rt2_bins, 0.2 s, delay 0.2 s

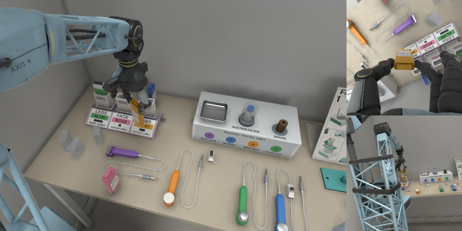R 584 155 233, 0 2 -100, 27 96 2, 46, tips 0 -36 176, 30 98 175, 0 34 178, -30 98 175. Camera 163 -264 831, 56 34 -75, 52 -86 -1

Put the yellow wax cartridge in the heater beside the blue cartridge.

0 163 143 131 127 128 172 203 128 128 128 128 128 128 128 128 128 128 128 128
